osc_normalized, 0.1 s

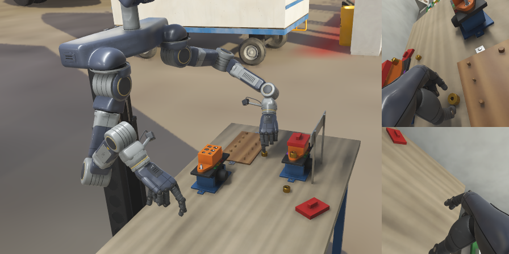R 374 -402 1008, 0 0 -100, 100 0 0, 95, tips 15 -8 124, 23 102 126, 6 102 126, -10 40 66, -21 39 59. L 444 266 892, 0 0 -100, -26 97 0, 23, tips 15 -21 124, 15 -73 125, 6 -44 75, -10 -40 66, -21 -39 59. Base. Camera 930 -1193 1668, -46 80 -40, 88 47 -7

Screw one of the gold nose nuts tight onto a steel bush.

[0.000, 0.000, 0.000, 0.000, 0.000, 0.000, -0.97, 0.000, 0.000, 0.000, 0.000, 0.000, 0.000, 0.000, 0.000, 0.000, 0.000, 0.000, 0.000, 0.000, 0.000, 0.000, -0.001, 0.000, -0.015, 0.000, 0.000, 0.000, 0.52, 0.000, 0.000, 0.000, 0.000, 0.000, 0.000, 0.000, 0.000, 0.000, 0.000, 0.000, 0.000, 0.000, 0.000, 0.000, 0.000, 0.000, 0.000]
